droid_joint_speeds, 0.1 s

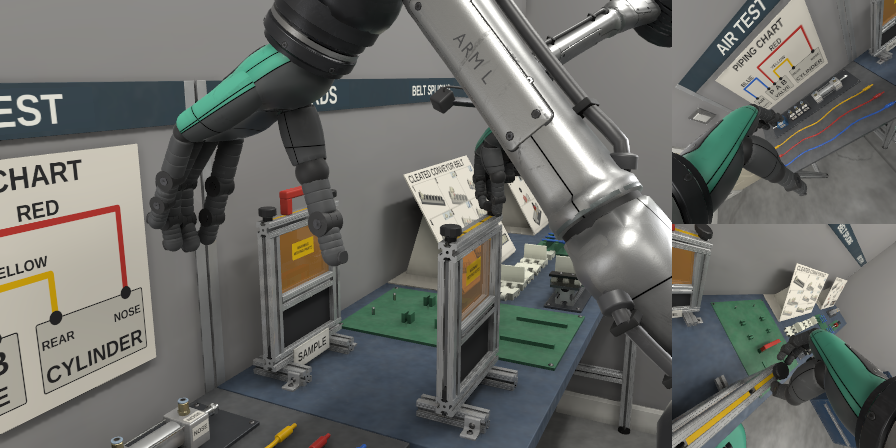R joints 151 25 -125 116 105 -95 127, 405 -137 281, -3 -7 -100, 53 -85 4, 34, tips 15 22 124, 24 71 125, 6 72 125, -10 40 61, -22 40 55. L joints 12 78 39 109 83 -102 12, 380 460 359, 0 0 -100, -100 0 0, 96, tips 15 12 123, 21 -106 124, 4 -106 125, -13 -107 122, -28 -104 102. Torso joints 294. Base. Camera 105 806 465, 51 -83 -21, -85 -52 -2

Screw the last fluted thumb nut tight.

[-0.16, 0.95, 0.33, 0.57, -0.75, 0.58, -1.73, 0.63, 0.000, 0.000, 0.000, 0.000, 0.000, 0.000, 0.000, 0.000, 0.000, 0.000, -0.001, 0.012, 0.000, 0.000, 0.000, 0.01, -0.02, 0.03, -0.01, 0.00, -0.03, -0.02, 0.00, 0.000, 0.000, 0.000, 0.000, 0.000, 0.000, 0.000, 0.000, 0.000, 0.000, 0.000, 0.000, 0.000, 0.000, 0.000, -0.005, 0.000, 0.000, 0.00]
